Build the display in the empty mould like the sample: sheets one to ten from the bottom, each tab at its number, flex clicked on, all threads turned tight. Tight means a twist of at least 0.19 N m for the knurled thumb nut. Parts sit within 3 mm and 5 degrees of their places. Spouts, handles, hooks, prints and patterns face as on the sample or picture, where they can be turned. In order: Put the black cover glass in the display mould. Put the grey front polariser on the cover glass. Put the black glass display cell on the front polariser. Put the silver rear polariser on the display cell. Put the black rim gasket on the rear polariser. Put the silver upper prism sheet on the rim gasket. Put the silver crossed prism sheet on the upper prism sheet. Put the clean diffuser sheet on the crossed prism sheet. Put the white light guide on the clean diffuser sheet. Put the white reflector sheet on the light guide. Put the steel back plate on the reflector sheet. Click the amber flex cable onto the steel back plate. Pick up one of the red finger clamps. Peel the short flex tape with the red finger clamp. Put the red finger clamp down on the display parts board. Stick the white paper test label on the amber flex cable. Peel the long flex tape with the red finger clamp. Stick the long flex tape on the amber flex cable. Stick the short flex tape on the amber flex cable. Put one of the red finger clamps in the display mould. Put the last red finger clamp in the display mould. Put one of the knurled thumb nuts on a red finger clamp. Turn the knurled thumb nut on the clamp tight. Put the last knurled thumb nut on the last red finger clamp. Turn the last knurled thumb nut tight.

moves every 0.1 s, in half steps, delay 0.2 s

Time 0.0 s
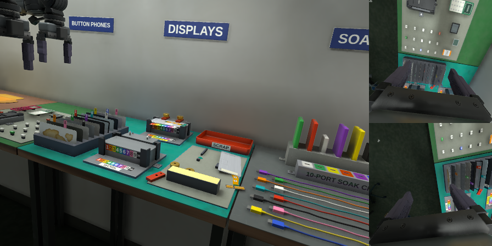C515 R380517410500600500538500592094e293470384 L377513476500600500538500592094e290468501

hold
B501499501
B502497504
B504494508
B507490512
B509486515
B511484519
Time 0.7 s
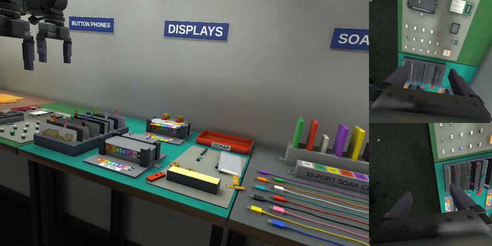C515 R380517410500600500537500593094e294470383 L377513475500600500537500593094e290468499

B513481523
B516478527
B518475531
B520472534
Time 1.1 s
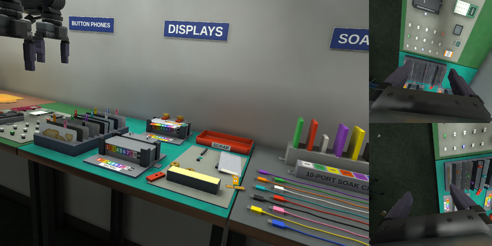C515 R384518407500600500532500595094e299470375 L376513472500600500532500595094e288468491

B522469537
B524466540
B526464544
B528462547
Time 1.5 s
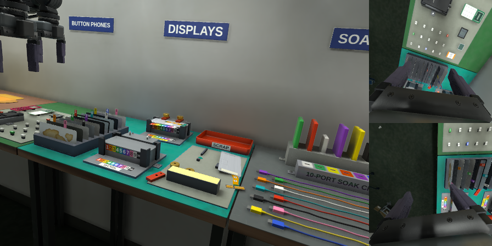C515 R389518404500600500523500597094e310470362 L376513468500600500523500597094e286468476

B530460550
B532457553
B533455555
B535453557
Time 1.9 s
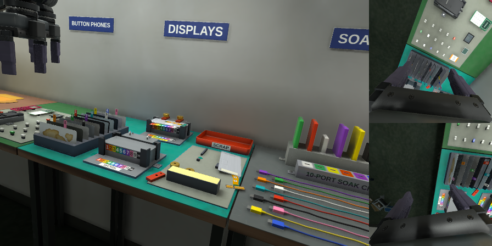C515 R400518398500600500508500600094e326470346 L377513459500600500507500600094e287468456

B537451560
B538450563
B539448564
B540447565
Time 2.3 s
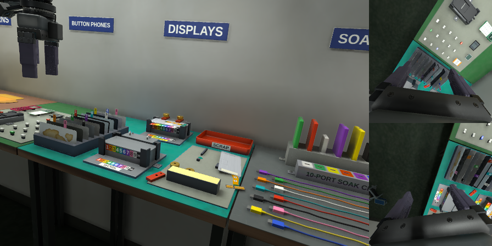C515 R412518394500600500490500599094e349470330 L379513450500600500490500599094e291468431

B542446567
B543445569
B543443571
B544442572
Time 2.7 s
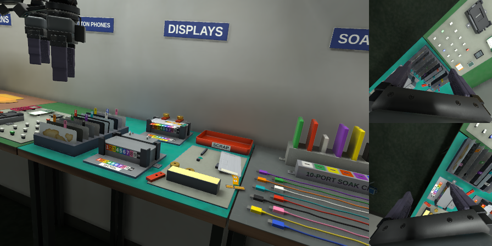C515 R428518392500600500470500595094e378470317 L383513440500600500470500595094e301468404

B544442572
B545442573
B545442573
B546441573
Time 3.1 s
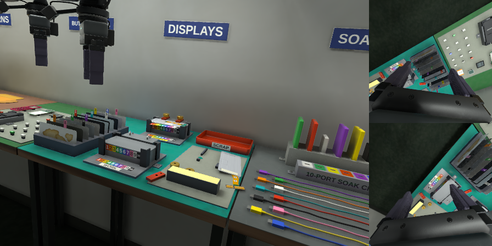C515 R444518394500600500450500586094e413470309 L390513431500600500450500586094e318468377

B546441573
B545441573
B545442573
B545442573
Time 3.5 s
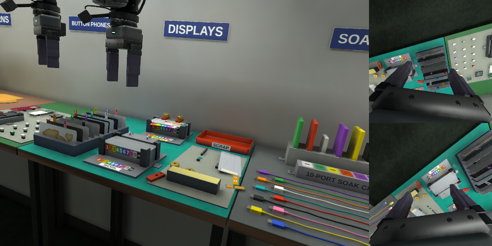C515 R461518399500600500431500573094e449470310 L400513423500600500431500573094e341468355

B544443572
B543444570
B542445569
B541445568
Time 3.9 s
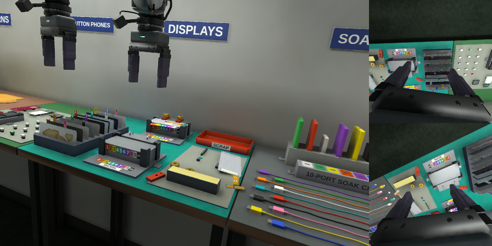C515 R475517408500600500417500556094e483470319 L410513418500600500417500555094e369468338

B540446566
B540448564
B538450562
B537451560
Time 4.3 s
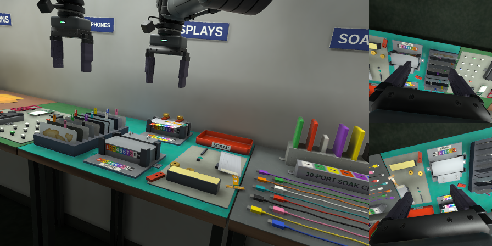C515 R486518419500600500407500537094e513470333 L421513415500600500407500537094e397468328

B535453558
B534455556
B532457553
B530459550
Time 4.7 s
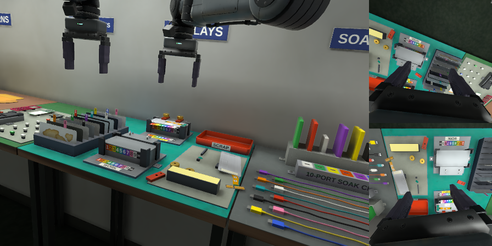C515 R494518431500600500402500519094e537470352 L431513415500600500402500519094e424468325

B528462547
B526464544
B524466541
B522469538
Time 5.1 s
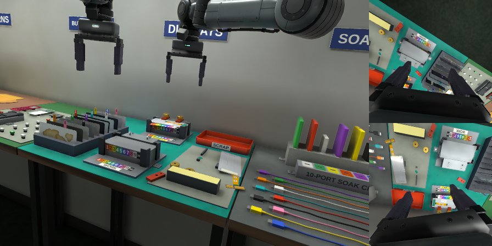C515 R499517442500600500400500503094e554470370 L439513416500600500400500503094e446468326

B520472534
B518475531
B516478527
B514480523
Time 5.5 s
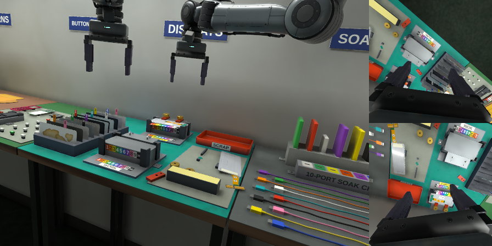C515 R501517449500600500400500492094e564470386 L444513417500600500400500492094e463468329

B512483520
B509487516
B507490512
B505493509
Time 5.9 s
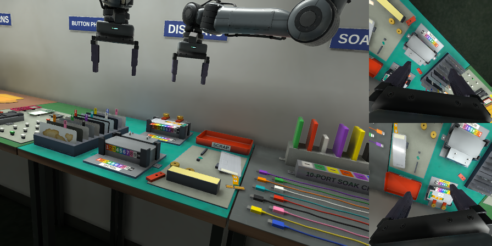C515 R502517456500600500401500484094e570470396 L449513419500600500401500484094e473468332

hold
B500499501
hold
hold
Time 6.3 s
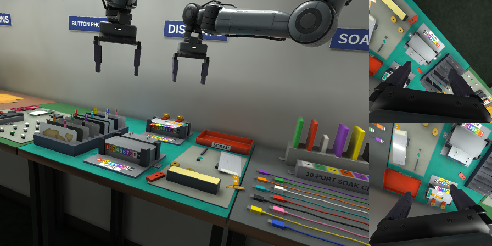C515 R503517458500600500402500481094e572470400 L450513420500600500402500481094e476468333

hold
hold
hold
R513506493503510505500 L481498505504508507500
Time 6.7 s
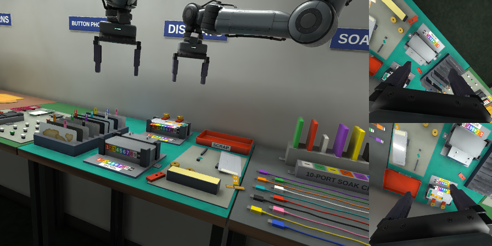C515 R502517458500600500402500481094e572470400 L450513419500600500402500481094e476468333

R524512488507520511500 L461496509508518515500
R530516487510526514500 L449494510509524520500
R529516493512530516500 L442492514510526522500
R529516491512530516500 L442490514510528522500
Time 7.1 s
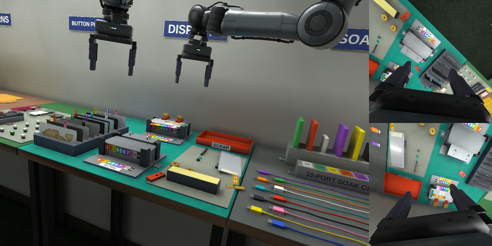C515 R506519456495600504401495491094e576471396 L444513421493600504401493490094e473468332

R531516491510530516500 L444490516510528522500
R531514491510532516500 L446490515510528522500
R529510491512532518500 L448488517510528522500
R529508491512530518500 L455488517509532519500
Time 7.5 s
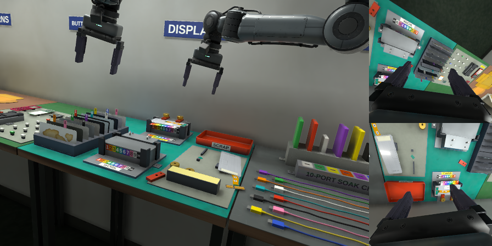C515 R513523454485598514402483514094e587473387 L431511424477596514403476509094e462466328

R530508489512530516500 L457486517506534517500
R532506488512532516500 L463486517506532515500
R528504487510530516500 L467482516506532515500
R525500486507528521500 L473482515506532517500
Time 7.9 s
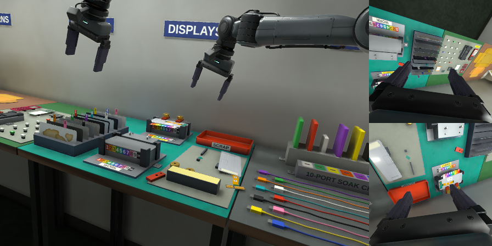C515 R519524452478593528411468534094e597472378 L421508428469591526413462531094e454463325

R525498484504524526500 L475482514506534517500
R523494478503522528500e495474402 L476484512503534514500
R525490477501522529500e497470412 L485484514502534510500
R525484477501522529500 L489484513500536508500
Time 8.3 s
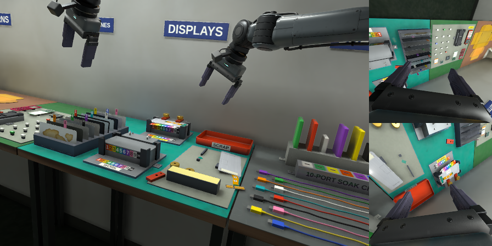C515 R525524448468587537427452549094e601469363 L415504431466586538429450550094e452462323

R520478473501522531500 L491486506498536509500
R520472471501520531500 L495486503498536509500
R517468469501520531500 L497486503498536509500
R516462472501522531500 L498488500498536507500
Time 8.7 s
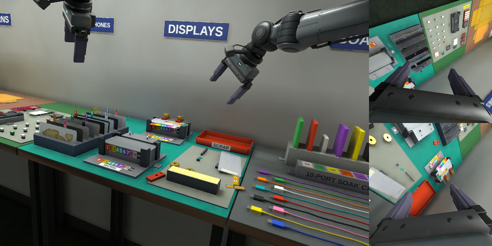C515 R530520443456578544449438559094e601462345 L413500433472584547448446567094e461466329

R515460470501520531500 L501490496493536506500e442494508
R515458468497518530500 L502490493491536504500e410478493
R513456468495516530500 L503490489490536502500e388460480
R511454469491514533500 L504490483490534502500e384446472
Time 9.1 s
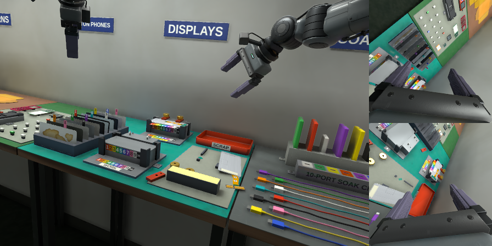C515 R533513437448568552472429565094e605453332 L413498433480584550469446578094e454466332

R510452467488510534500 L505490480488534503500e391436473
R511450469488508534500 L507490478488536501500e398428479
R511448469488508534500 L506488474488536501500e404420486
R510448467487508532500 L505490468484534500500e404414492
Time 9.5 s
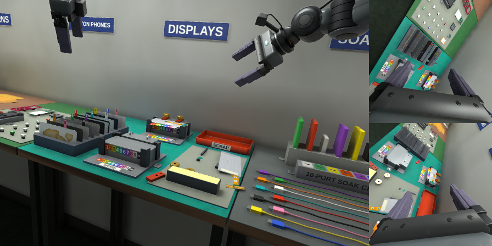C515 R536502429438558553496430572094e612444325 L414496430491588547493452587094e430455327

R510446467488508534500 L504488466481532498500e408408504
R509446467488508534500 L502486465481532498500e418406511
R508448471487508532500e541452490 L504488466481530498500e430414515
R502460483492506525500e595466535 L503492477487520499500e458440512
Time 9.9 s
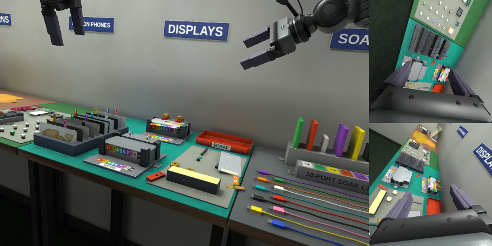C515 R539489421427544552520441578094e620435321 L415493422503593536519464591094e409437325

R502474491497504513500e640474586 L502496489494510499500e481468507
R508486490498502507500e623478592 L502498493496506499500e489482505
R507488488496502509500e566480552 L501498494496506501500
R503486489496504509500e527484520 L498498492496506501500e490486502
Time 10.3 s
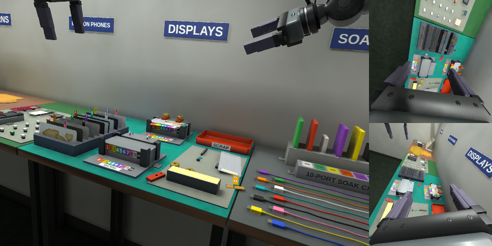C515 R540481418423536553532449580094e639427328 L415491418508596527531472591094e399423327

R502484489496504509500e522486515 L500498492e490482502
R502484491498502509500e524488523 L501496494498504499500e492484502
R503482489496502509500e533484533 L501498496498506499500e493488504
R505472486494504516500e543480551 Le497494503
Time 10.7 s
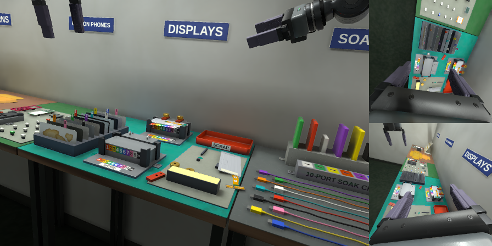C515 R541478415422532554537455581094e650423337 L415491416509597524535474590094e397419328

R505474486494504516500e539482550
R502486493e521490526
hold
R500500500
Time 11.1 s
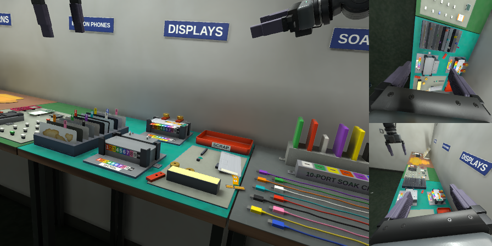C515 R542473413420527554543462582094e658419346 L415491416510597523537475590094e396418328

hold
R500504500 L500502500
R500510500e500510500 L500508500e500510500
R500522500e500522500 L500520500e499522502
R500532500e500534500 L500532500e499534502
